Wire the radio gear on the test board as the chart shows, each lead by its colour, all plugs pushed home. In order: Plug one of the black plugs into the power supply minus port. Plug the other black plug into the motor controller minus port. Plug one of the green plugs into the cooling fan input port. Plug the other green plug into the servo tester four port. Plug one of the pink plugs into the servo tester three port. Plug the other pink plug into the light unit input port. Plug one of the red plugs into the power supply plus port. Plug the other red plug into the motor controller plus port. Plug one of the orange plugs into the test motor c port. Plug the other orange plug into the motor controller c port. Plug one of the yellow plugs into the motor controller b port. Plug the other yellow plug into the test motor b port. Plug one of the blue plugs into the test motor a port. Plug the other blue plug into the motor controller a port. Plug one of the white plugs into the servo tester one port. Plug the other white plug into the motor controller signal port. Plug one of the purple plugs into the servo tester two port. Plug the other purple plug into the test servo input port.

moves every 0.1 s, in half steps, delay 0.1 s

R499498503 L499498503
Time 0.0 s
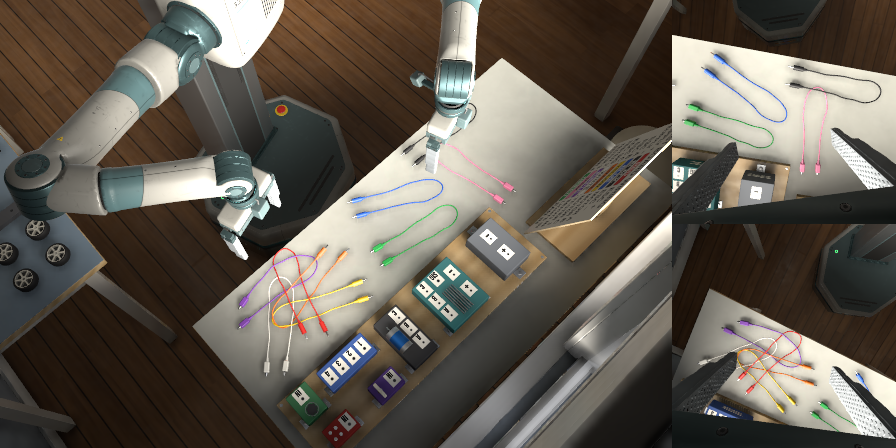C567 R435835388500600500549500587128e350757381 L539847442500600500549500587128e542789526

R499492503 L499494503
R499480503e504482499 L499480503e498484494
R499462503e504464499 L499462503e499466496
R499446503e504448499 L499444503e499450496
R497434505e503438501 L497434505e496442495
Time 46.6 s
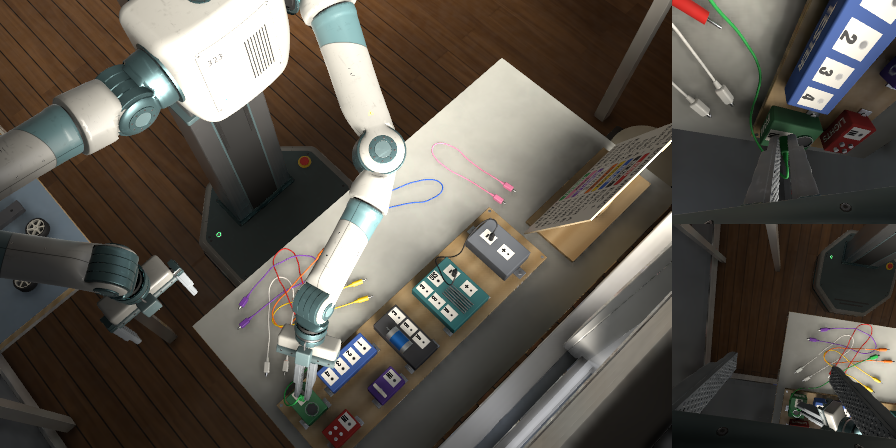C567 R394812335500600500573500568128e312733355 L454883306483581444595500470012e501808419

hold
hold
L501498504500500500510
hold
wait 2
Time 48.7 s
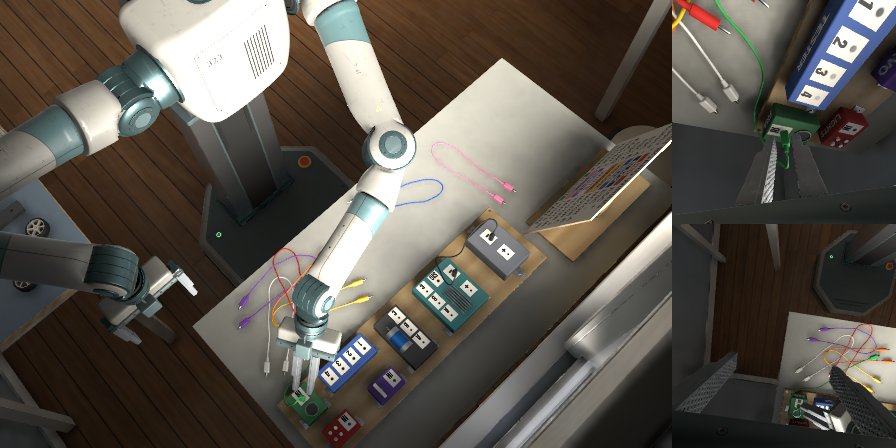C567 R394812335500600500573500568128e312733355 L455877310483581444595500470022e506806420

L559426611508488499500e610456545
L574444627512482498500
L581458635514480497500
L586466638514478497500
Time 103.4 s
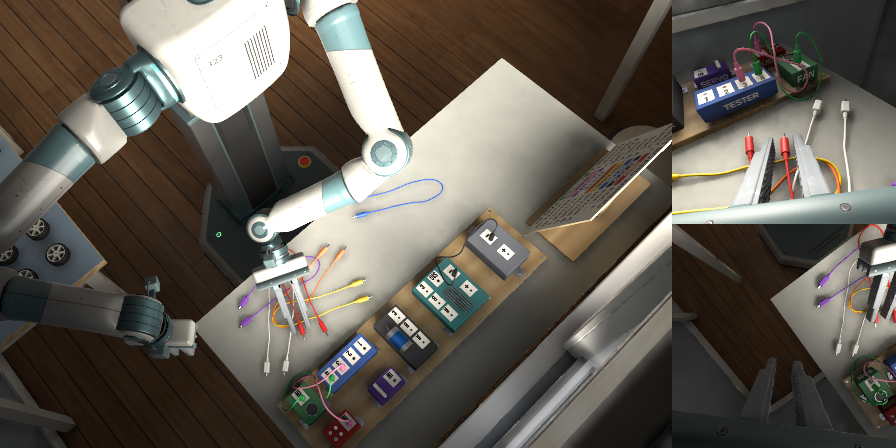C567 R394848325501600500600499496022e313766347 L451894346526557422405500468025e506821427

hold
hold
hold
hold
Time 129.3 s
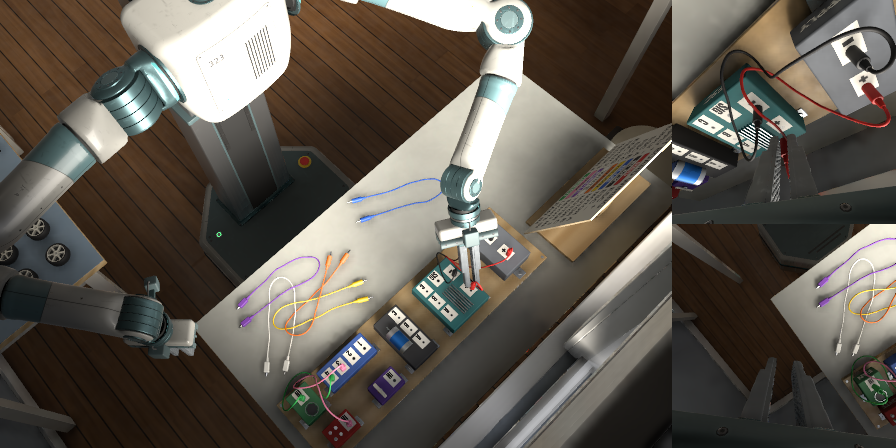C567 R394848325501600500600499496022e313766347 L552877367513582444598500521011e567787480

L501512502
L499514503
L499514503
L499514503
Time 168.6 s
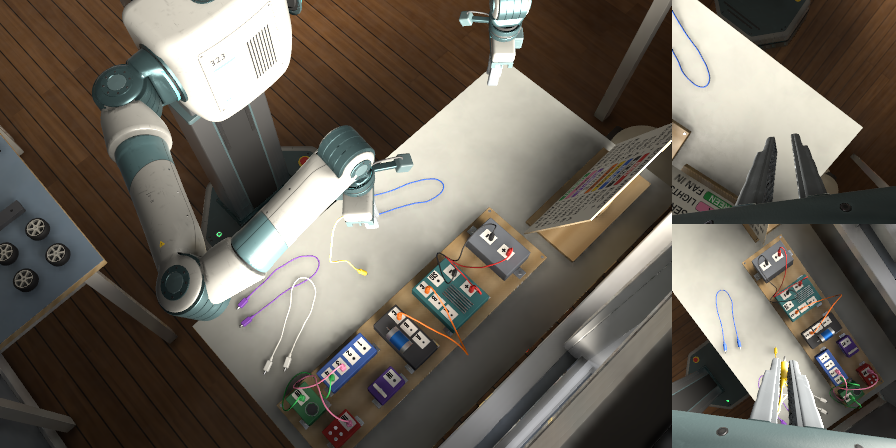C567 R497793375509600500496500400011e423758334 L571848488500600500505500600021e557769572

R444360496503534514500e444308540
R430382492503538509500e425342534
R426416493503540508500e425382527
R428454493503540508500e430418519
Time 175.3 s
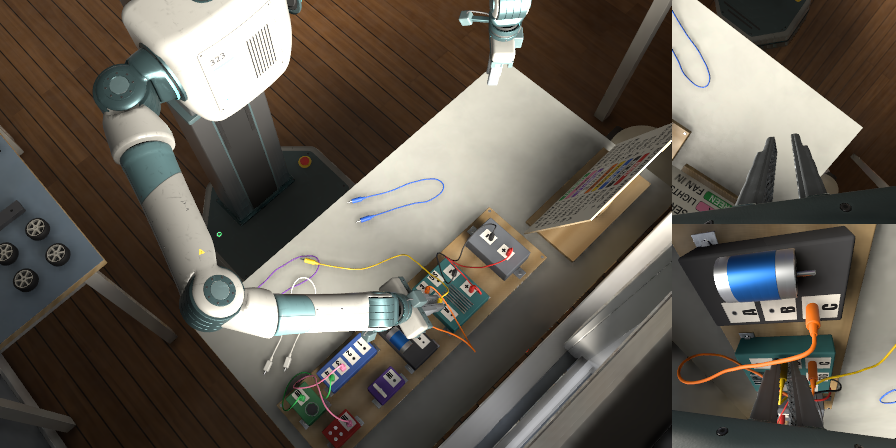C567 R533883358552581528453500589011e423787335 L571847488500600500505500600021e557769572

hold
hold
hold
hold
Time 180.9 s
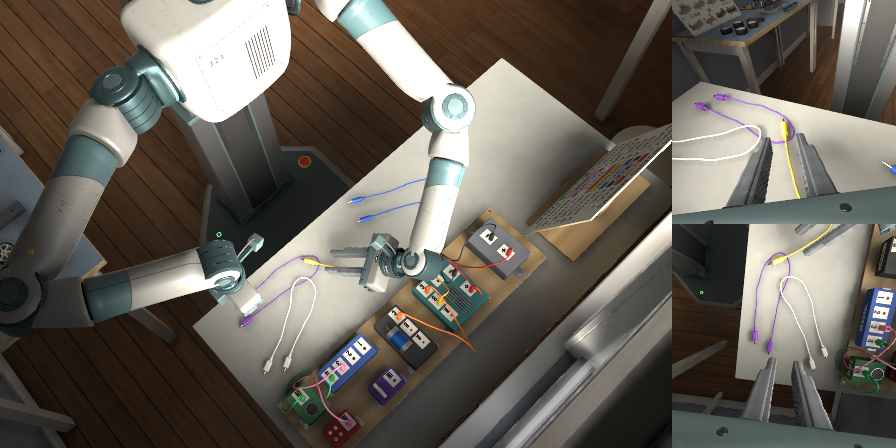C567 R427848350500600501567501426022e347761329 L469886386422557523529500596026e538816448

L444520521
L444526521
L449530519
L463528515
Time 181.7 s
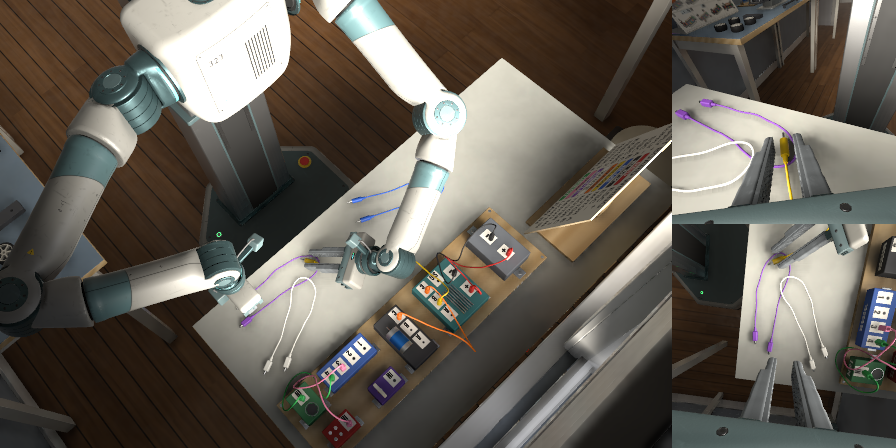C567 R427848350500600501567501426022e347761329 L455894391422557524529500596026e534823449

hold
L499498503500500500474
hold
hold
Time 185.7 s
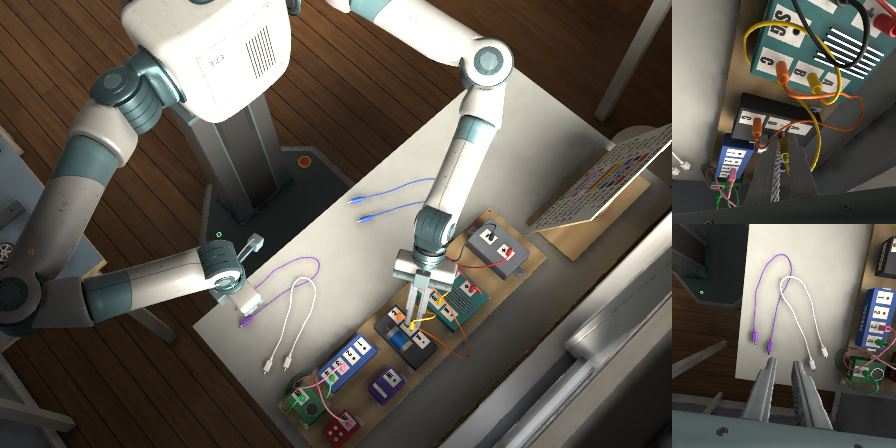C567 R427848350500600501567501426022e347761329 L517876344483582445595500470011e556789456

L499512503
L499512504
L499512504
L499514504
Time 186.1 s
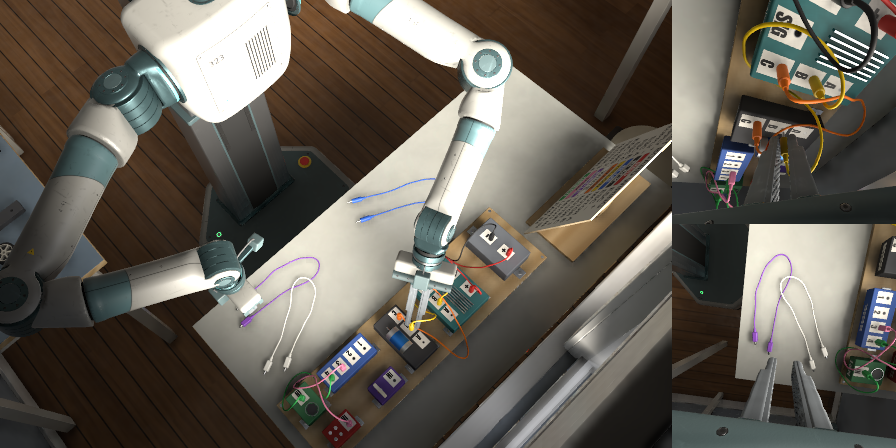C567 R427848350500600501567501426022e347761329 L517878344483582445595500470011e555790456

L499514503
L499512503
L499514503
R501498502 L499516503
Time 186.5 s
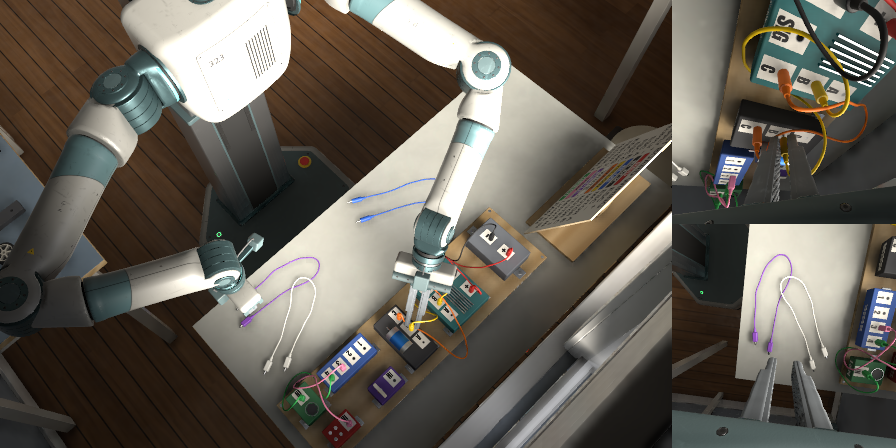C567 R427848350500600501567500426022e347761329 L517880344483581445595500470011e555792456

L499520503
L499518503
L499522503
L499526503
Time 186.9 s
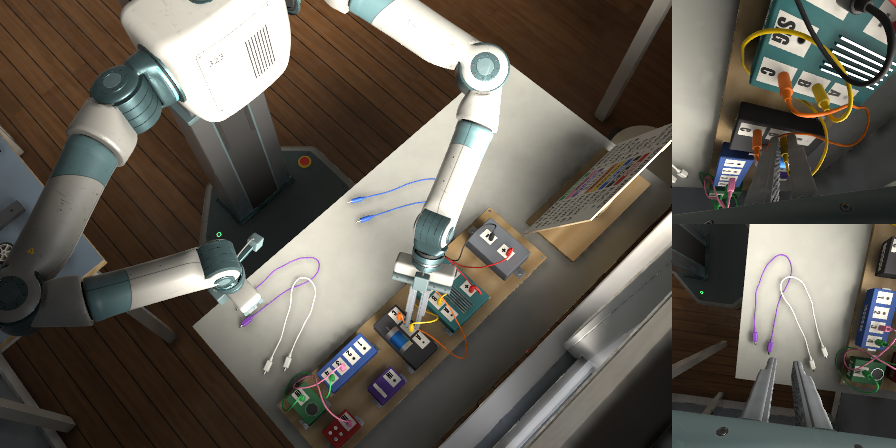C567 R427848350500600501567500426022e347761329 L517881344483581444595499470011e555793456

L499530503
L499528504
L501500502502500499500
hold
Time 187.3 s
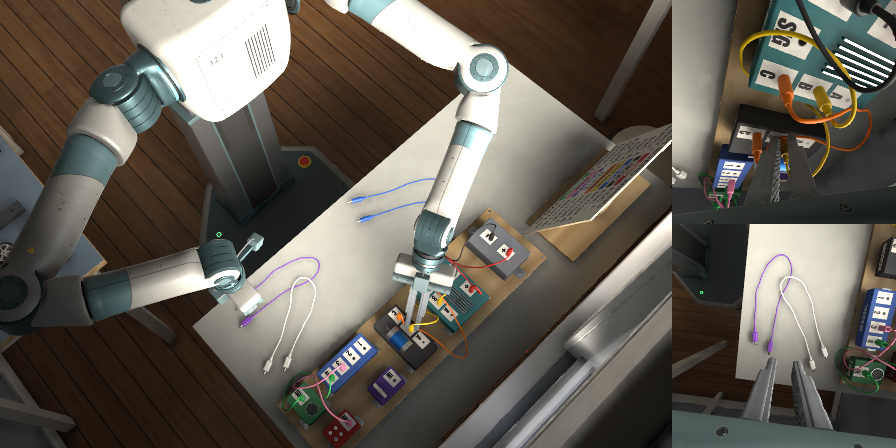C567 R427847350500600501567500426022e347761329 L517883344482580443595499470011e554795456

hold
hold
hold
hold
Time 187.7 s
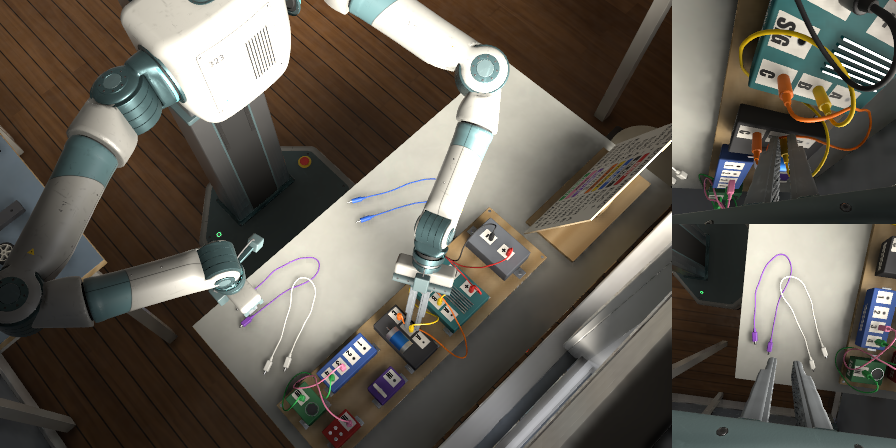C567 R427848350500600501567501426022e347761329 L517883344482581444595500470011e555794456

L499500504502500499500
hold
hold
hold
L499500504502500499510
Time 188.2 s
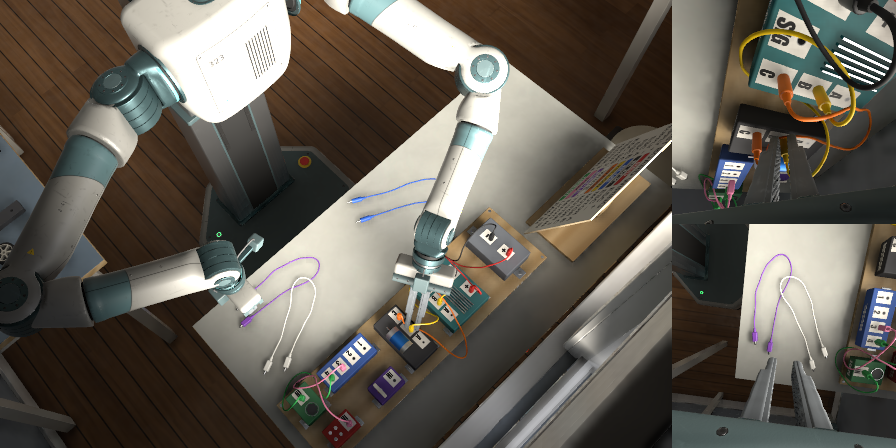C567 R427848350500600501567501426022e347761329 L517883344483581444595500470011e555794456

hold
hold
hold
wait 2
L502484512
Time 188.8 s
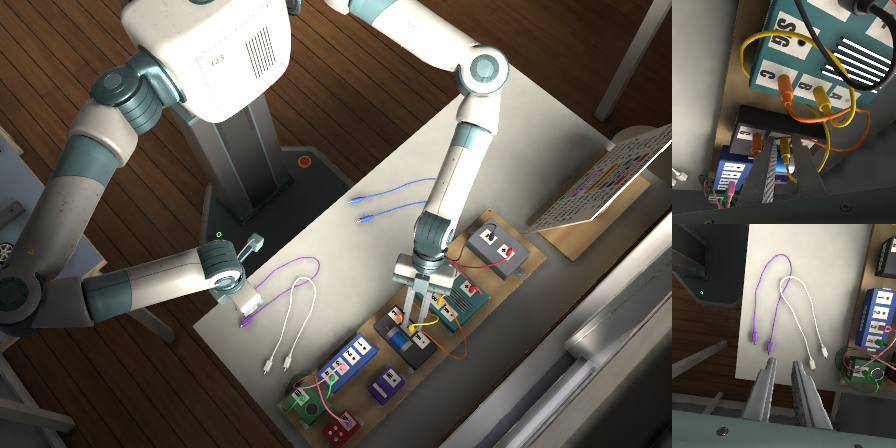C567 R427848350500600501567501426022e347761329 L517883344483582445595500470021e554794456

L505466521
L511434539
L513414557502496499512e537444542
L510412573514480497500e532430533
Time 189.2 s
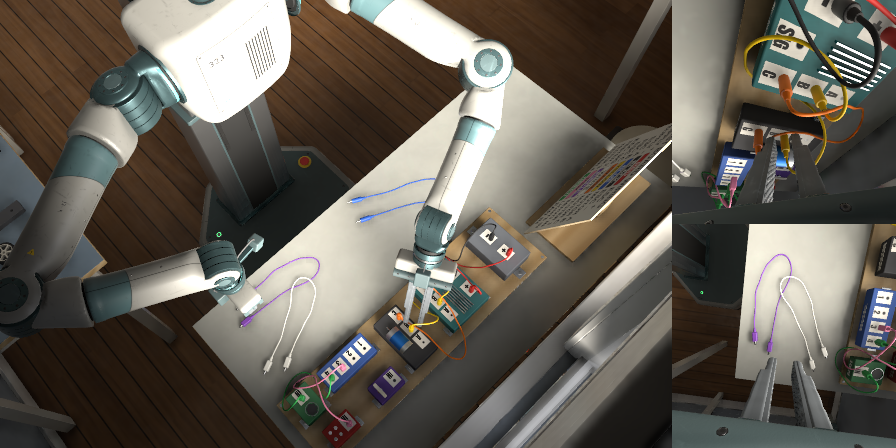C567 R427848349500600501567501426022e347761329 L518878347483582445595500470021e557791459

L503428585528460495500e519426513
L497448585539446495500
L494464582543438496500
L491474579547436501500
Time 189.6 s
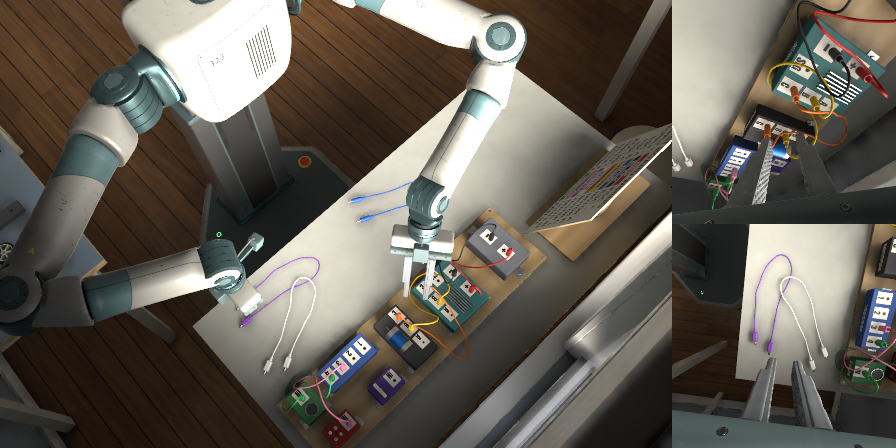C567 R427848350500600501567501426022e347762329 L519865360494588453599500488033e561779463

L490482577548436505500
L490486577547436509500
L488490578547436514500e480482467
L488492576544434519500e486490477
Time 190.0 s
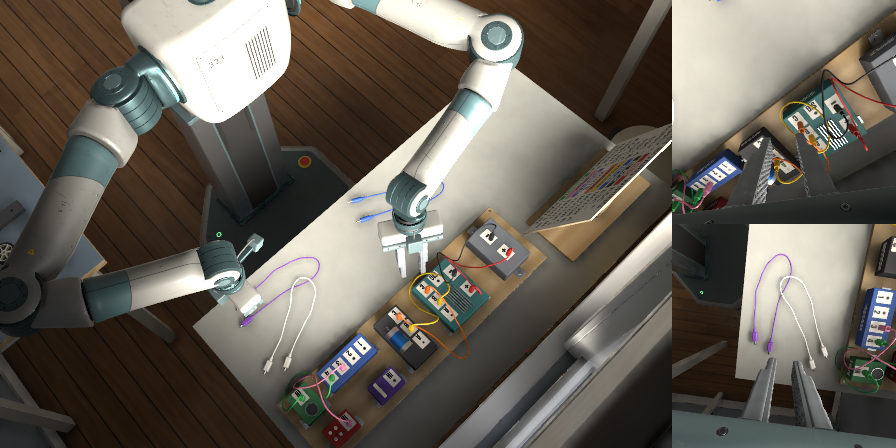C567 R427848350500600501567501426022e347762329 L518862372505597478597501525033e558773457

L488494576543434521500
L488498576540434525500
L488504576537436530500
L489508573532436533500
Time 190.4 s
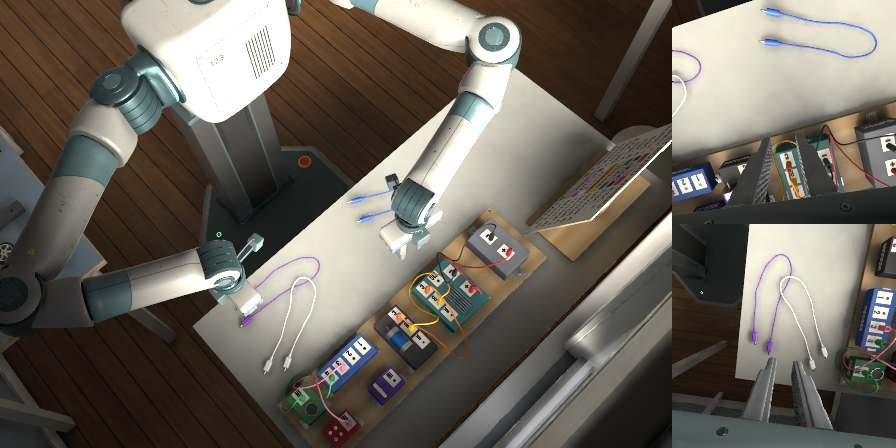C567 R427848350500600501567501426022e347761329 L516861385497600503580501560033e557772455

L489510573529436537500
L491514575525436538500
L489516573522436541500e535550585
L489520573518438542500e536552600
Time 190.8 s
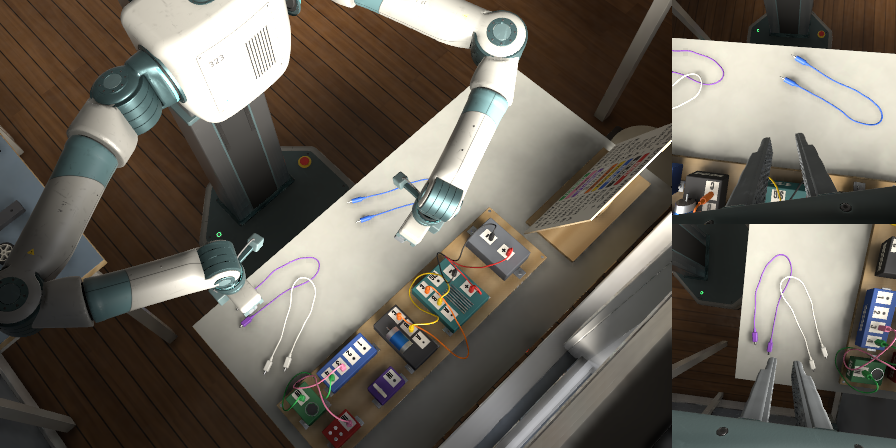C567 R427848350500600501567501426022e347761329 L514863397473595515551501586033e562779464

L489524573513438544500e534556613
L487528574509438546500
L488532572505436547500
L486540570501436546500
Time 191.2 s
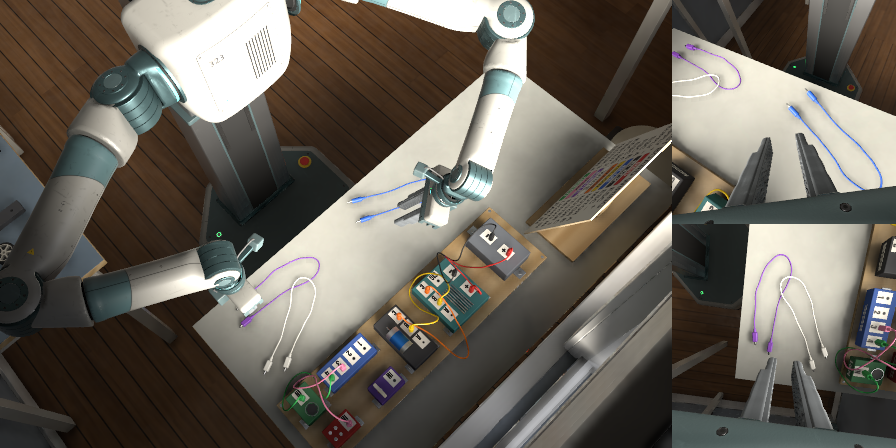C567 R427848350500600501567501426022e347761329 L512867409445583508516501599033e568788484

L483548567498438545500
L476562559494444540500
L474570547493452534500
L474568530493468523500
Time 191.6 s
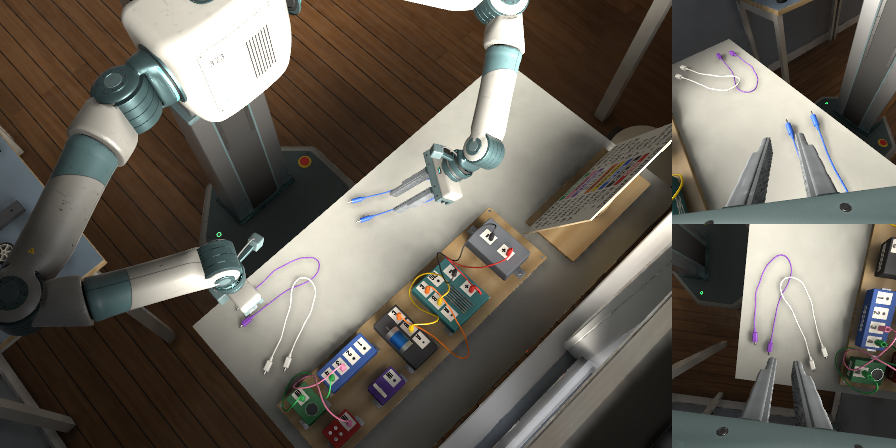C567 R427847350500600501567500426022e347761329 L509875420427566484479500598033e569800510

L477556514496480512500
L484534503497492505500
L492516501
hold
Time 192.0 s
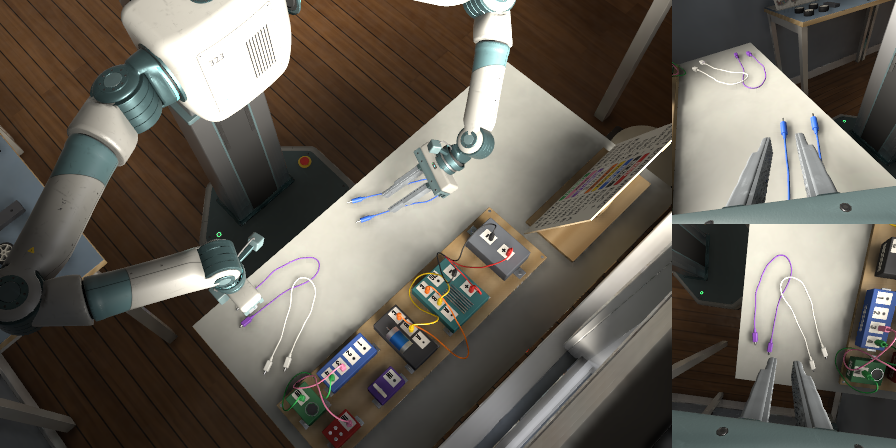C567 R427847350500600501567501426022e347761329 L505885424423558471465500594033e566810519

hold
hold
L484502497500500500493
L469506489e499506477
L450514483500502500500
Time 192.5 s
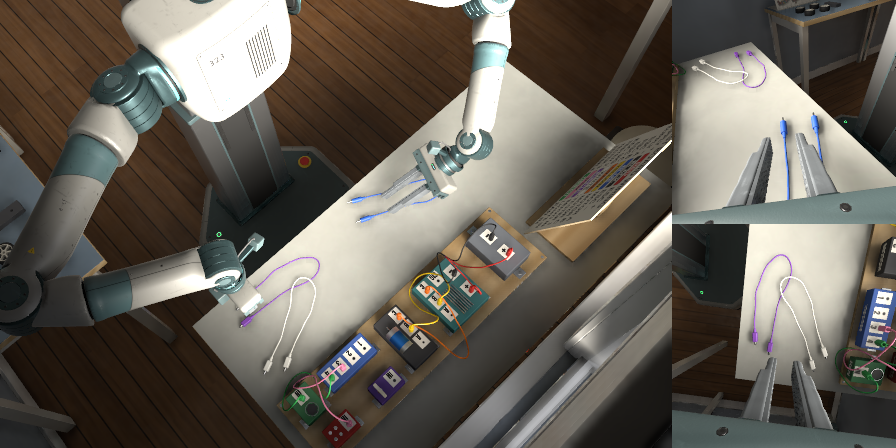C567 R427848350500600501567501426022e347761329 L505886424423557471465500594026e566810519

L442520479
L440528480
L448530484
L463528489
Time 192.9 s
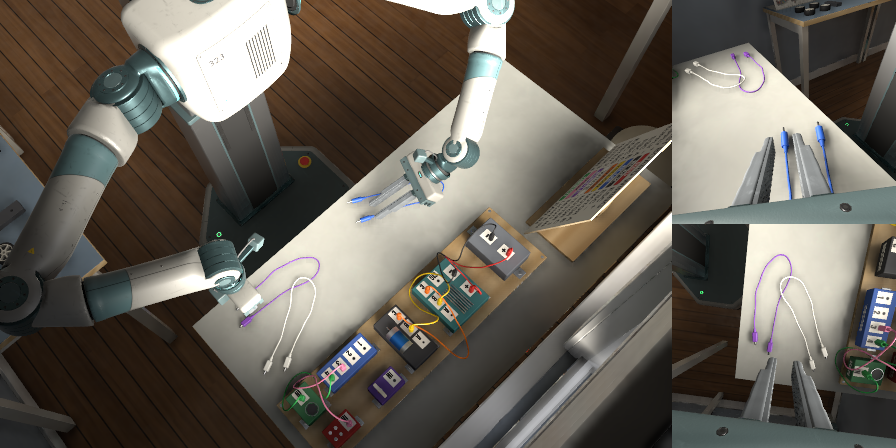C567 R427848350500600501567501426022e347761329 L496890420423557472466500594026e565813514

L477524495500500500500
L489514498
hold
hold
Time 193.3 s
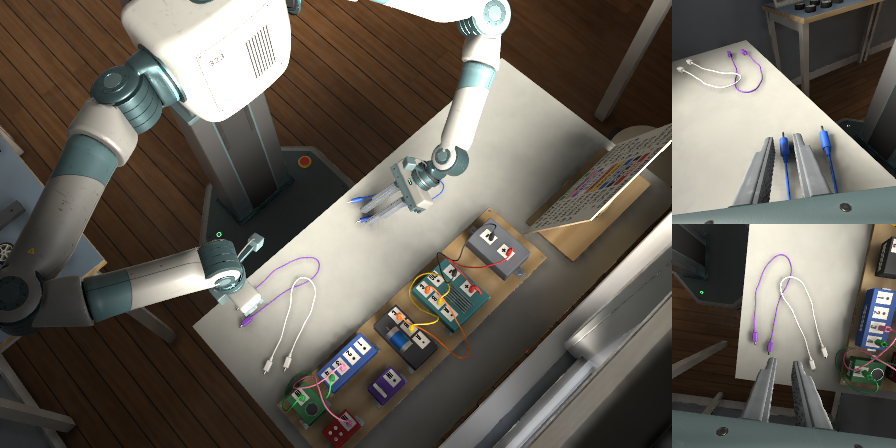C567 R427848350500600501567501426022e347761329 L491894418423557472466500594026e563817511

hold
L499500503500500500474
hold
hold
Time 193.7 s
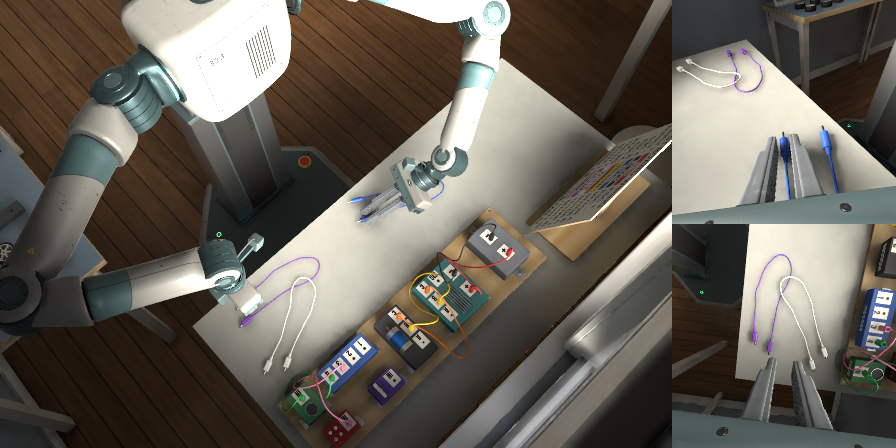C567 R427848350500600501567501426022e347761329 L490894418423557472466500594011e563817510

hold
L500494500500502500500
L500478500501506496500
L503456495503514491500
L504430482506528479500e526430426
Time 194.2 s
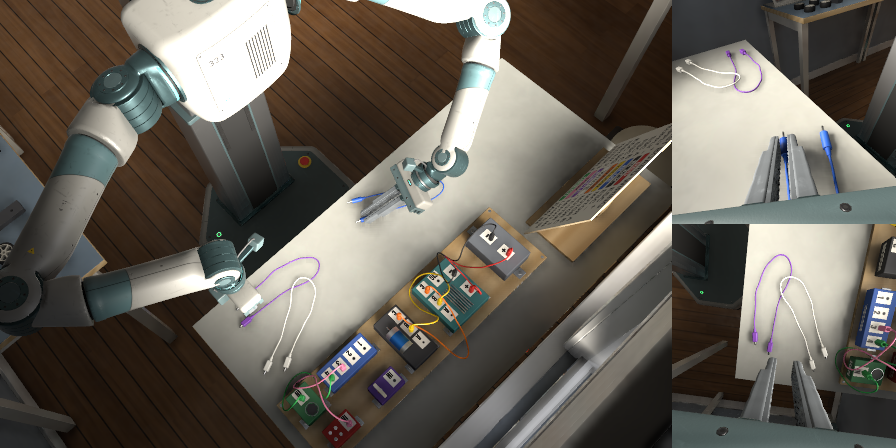C567 R427848350500600501567501426022e347761329 L491894418423558473467500594011e563816510

L507414466507542470500e523414387
L512416447507552464500e513402350
L516428434505558458500e494406333
L521442423500562456500
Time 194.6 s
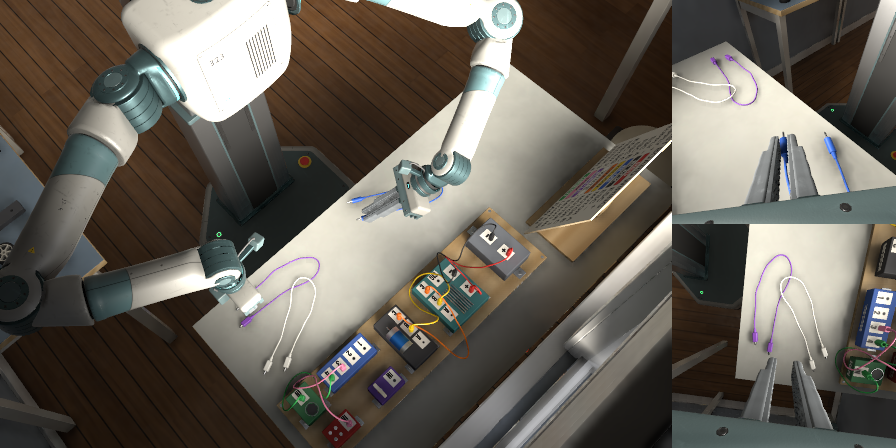C567 R427848350500600500567501426022e347761329 L492881413428569490487501599011e567804495

L521454419497562454500
L524464416493562454500
L524472414489562455500
L525476411483564455500
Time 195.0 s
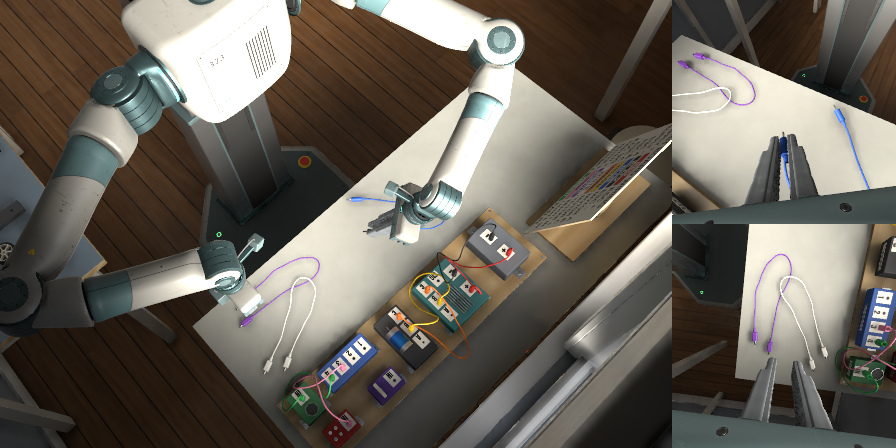C567 R427848350500600501567501426022e347761329 L495873399449585512523500597011e561790467

L528478413480564458500e435440389
L530478414474564460500e442442410
L534478414471564463500
L535480416467564465500
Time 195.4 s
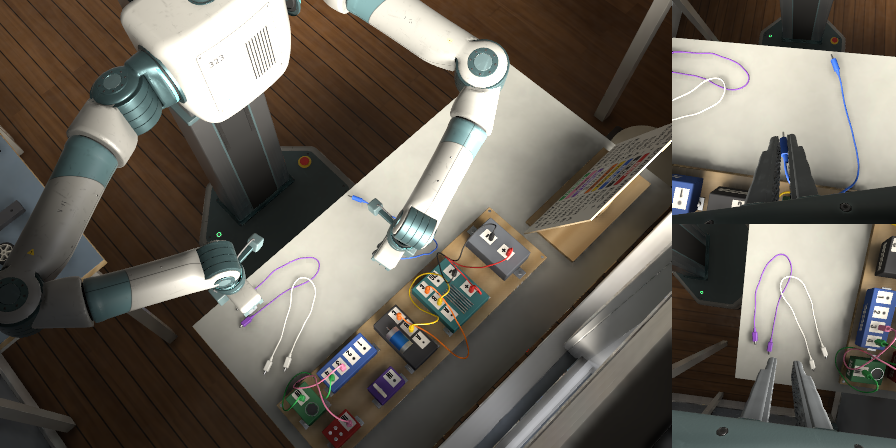C567 R427848349500600501567501426022e347761329 L500869384477596516558500582011e551780447

L537480416464564468500
L538482418461562473500
L540480419460562475500e496476495
L541482421458564481500e510482509
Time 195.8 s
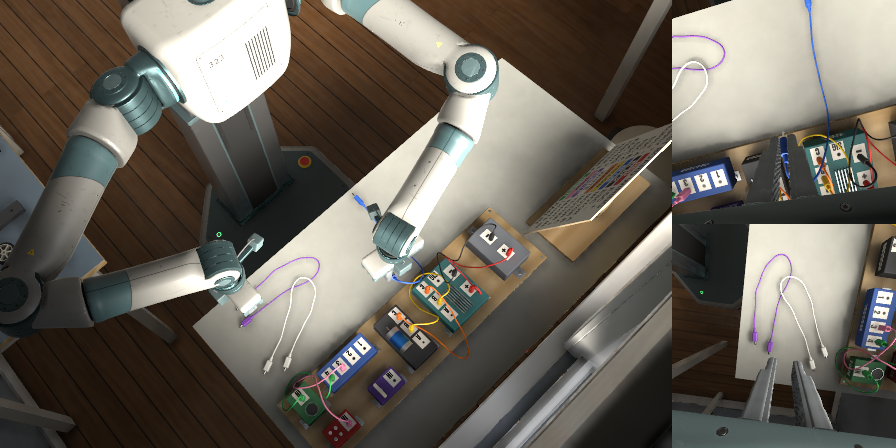C567 R427848350500600501567501426022e347761329 L506866369499600501584500554011e546773440

L543482420456564483500
L545486421454564490500
L545490421453562493500
L546502423453562497500
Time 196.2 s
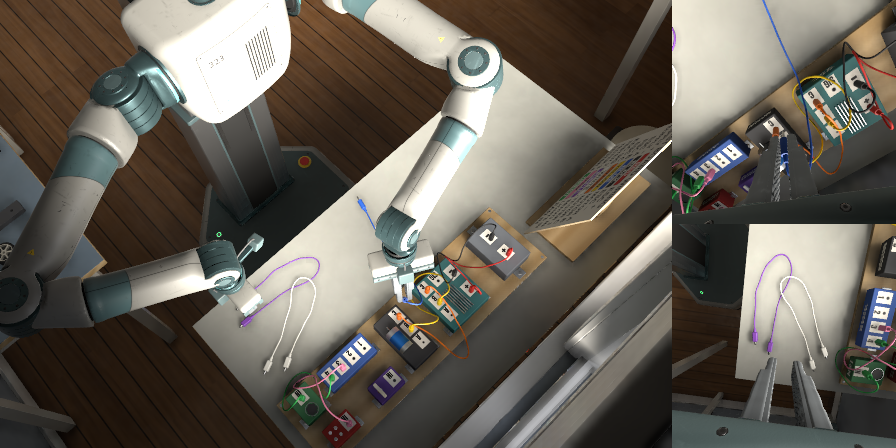C567 R427848350500600501567501426022e347762329 L513864355505597475598500519011e549771443

L545518426454562501500
L539540434460554505500e516576535
L532556445466544505500
L524560464476528504500
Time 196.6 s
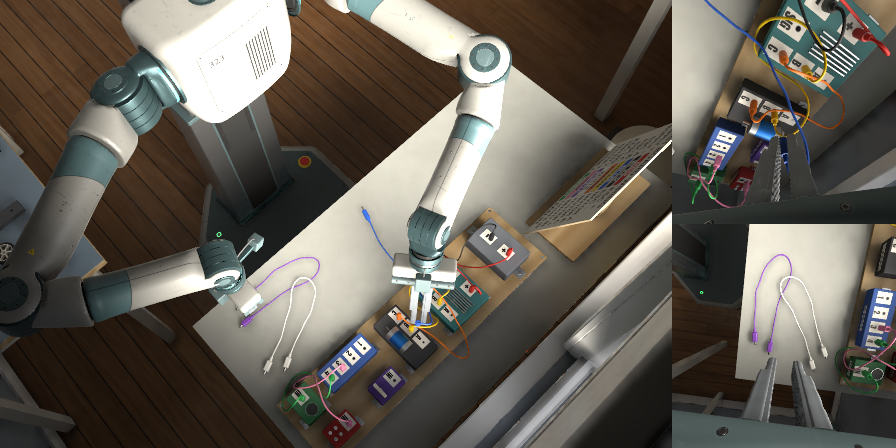C567 R427848350500600501567500426022e347762329 L520866342491588453598501482011e553780450

L513554483484514503500
L507534496
L503516501
hold
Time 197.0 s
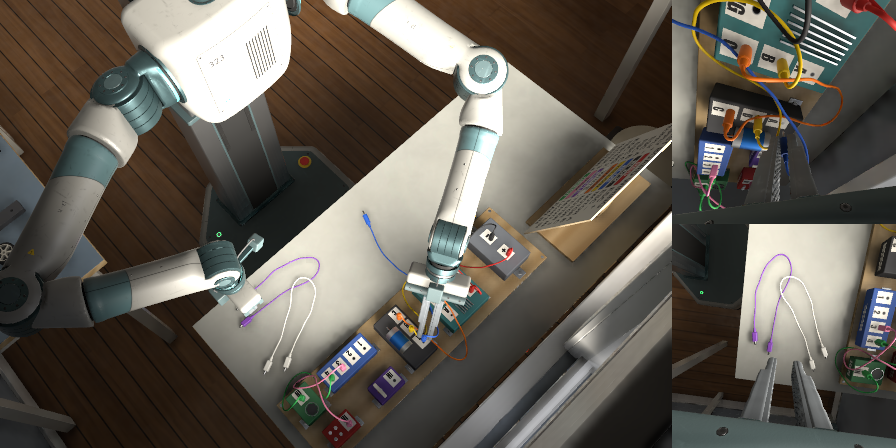C567 R427848350500600501567501426022e347761329 L524876337483582445595500470011e553791452

L499500503500500500500
hold
L499498503
hold
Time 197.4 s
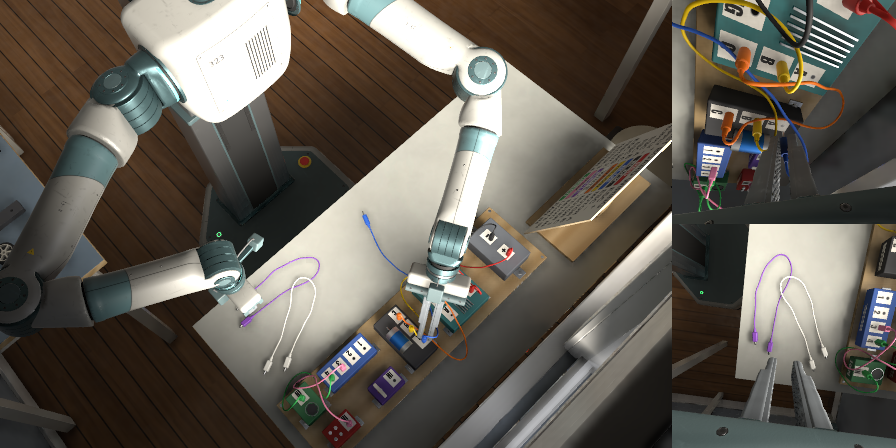C567 R427848350500600501567501426022e347761329 L524877337483581445595500470011e553792452

hold
hold
L499502504
L499506504
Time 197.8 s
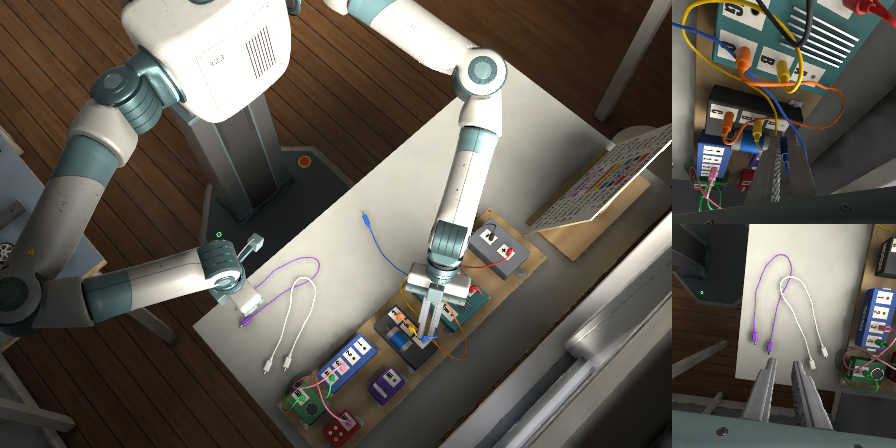C567 R427848350500600501567501426022e347761329 L524876337483582445595500470011e553792452

L500510506
L499512504
L499514504
L499514503
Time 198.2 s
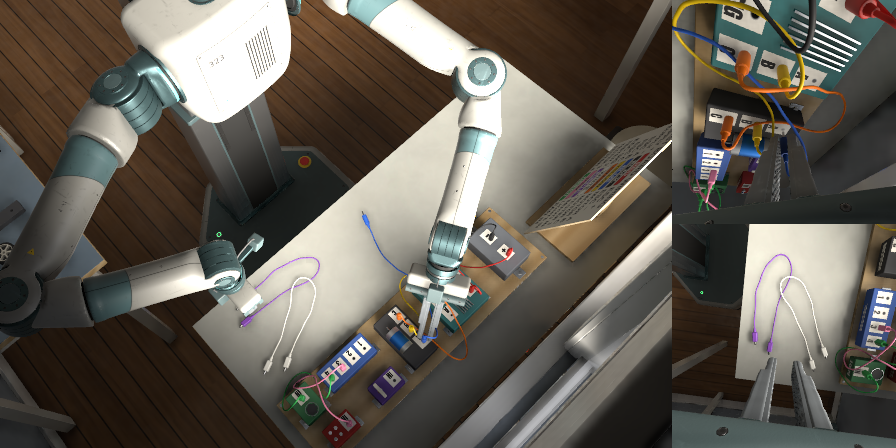C567 R427848350500600501567501426022e347761329 L524878337483582445595500470011e553793452

L499512503
L499512503
L499514504
L499516504
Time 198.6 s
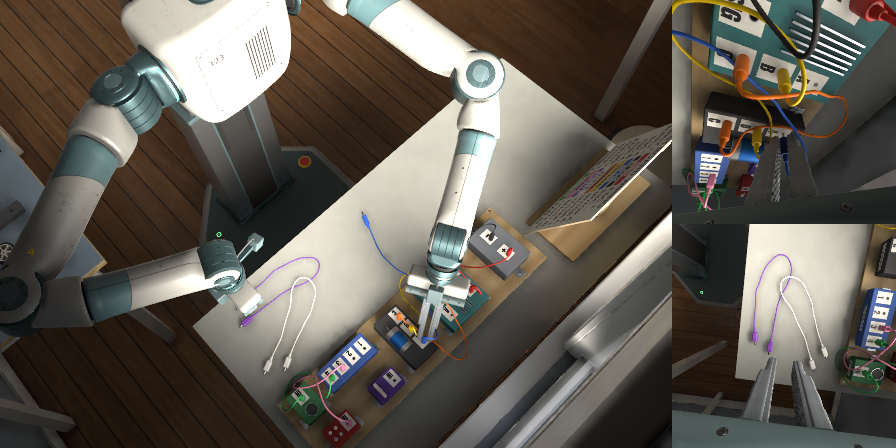C567 R427848350500600501567500426022e347761329 L524880337483581444595500470011e552794452

L499520504
L499518504
L499522504
L499526504e489514491
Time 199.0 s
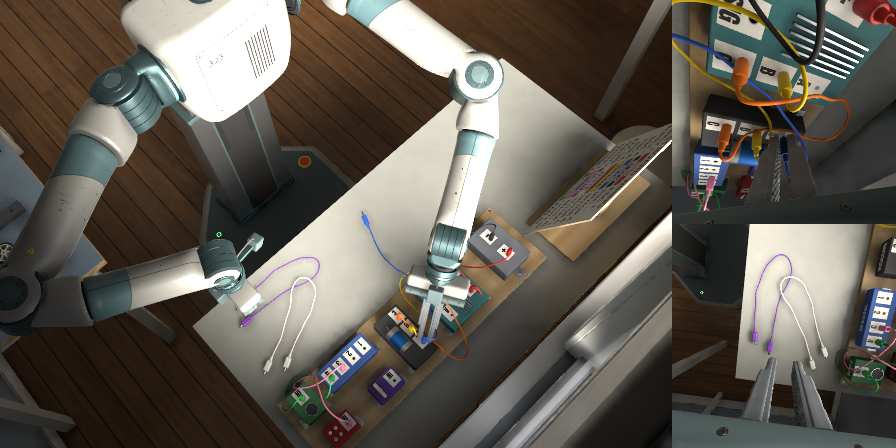C567 R427847350500600501567500426022e347761329 L524882337482581444595500470011e552796452

L499530504e487512487
L499532504
L501500502500500500500
hold
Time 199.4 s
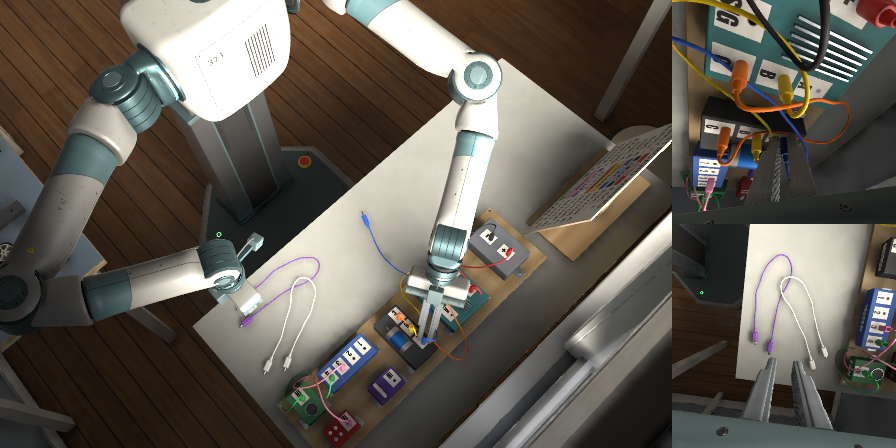C567 R427847350500600501567500426022e347761329 L524883337482580443595500470011e551796452

hold
hold
hold
hold
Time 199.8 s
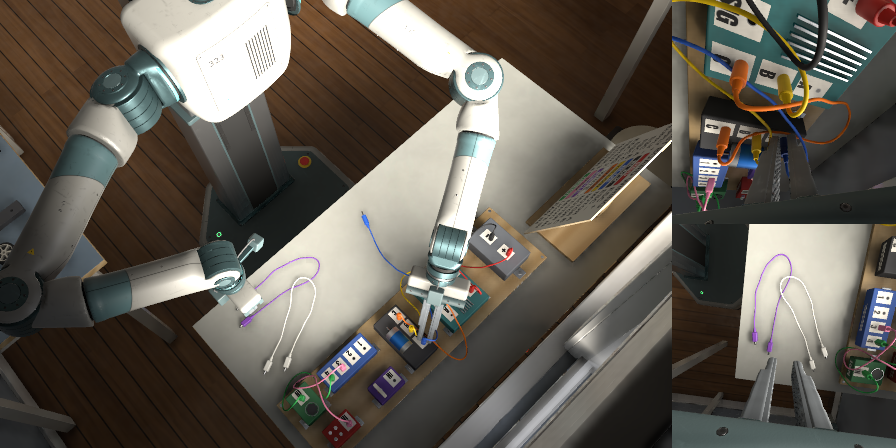C567 R427848350500600501567501426022e347761329 L524883337482581444595500470011e551796452

L501500502500500500511
hold
hold
hold
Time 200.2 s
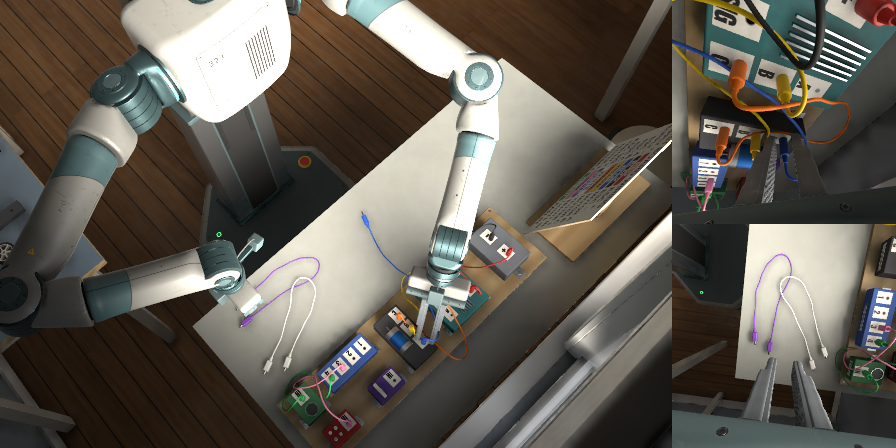C567 R427848350500600501567501426022e347761329 L524883337482581444595500470022e551796452

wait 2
L499498503
hold
L501486510
L504472520
L510444535
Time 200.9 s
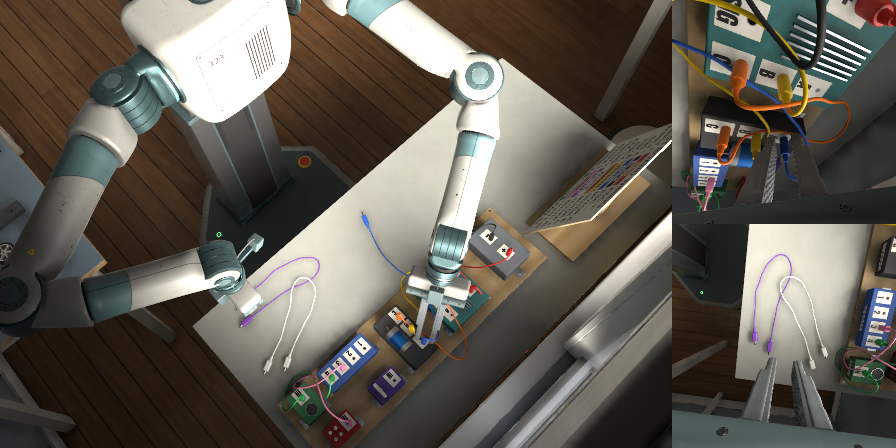C567 R427848350500600501567501426022e347761329 L524882337482581444595500470022e552796452

L513418551500500500512
L503408571513494496500
L488416589531486492500
L471434594547478488500e501398477
